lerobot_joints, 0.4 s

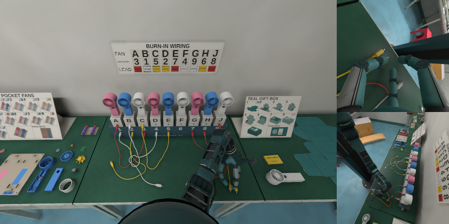R joints 32 30 71 -42 -100 -172, 323 -301 48, -74 3 -67, -30 88 37, 28, tips 0 -22 153, 19 11 152, -19 11 153. Torso joints 660. Base. Head 0 46. Camera 111 0 757, 70 0 -72, 0 -100 0
{"j1.pos": 32.0, "j2.pos": 29.7, "j3.pos": 70.7, "j4.pos": -42.0, "j5.pos": -99.5, "j6.pos": -172.0, "grip.pos": 19, "thumb_x.pos": 0.0, "thumb_y.pos": -22.5, "thumb_z.pos": 152.6, "index_x.pos": 19.2, "index_y.pos": 11.1, "index_z.pos": 152.4, "middle_x.pos": -19.5, "middle_y.pos": 11.2, "middle_z.pos": 152.6, "t1.pos": 660.1, "forward.pos": 0.0, "left.pos": 0.0, "turn_left.pos": 0.0, "pan.pos": 0.1, "tilt.pos": 45.7}

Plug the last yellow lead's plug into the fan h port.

{"j1.pos": 32.0, "j2.pos": 29.7, "j3.pos": 70.5, "j4.pos": -42.2, "j5.pos": -99.0, "j6.pos": -172.2, "grip.pos": 19, "thumb_x.pos": 0.0, "thumb_y.pos": -22.5, "thumb_z.pos": 152.9, "index_x.pos": 19.4, "index_y.pos": 11.1, "index_z.pos": 152.4, "middle_x.pos": -19.9, "middle_y.pos": 11.7, "middle_z.pos": 152.8, "t1.pos": 660.1, "forward.pos": -0.1, "left.pos": 0.0, "turn_left.pos": 0.0, "pan.pos": 0.1, "tilt.pos": 45.8}
